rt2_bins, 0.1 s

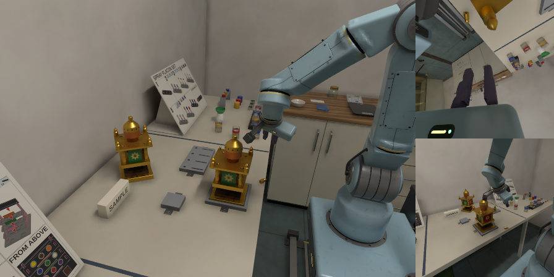R 357 -94 190, 2 -48 -88, 93 -31 19, 21. Base. Camera 347 724 590, 22 -86 -46, -96 -26 3

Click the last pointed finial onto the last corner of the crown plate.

0 127 123 123 142 126 124 181 128 128 128
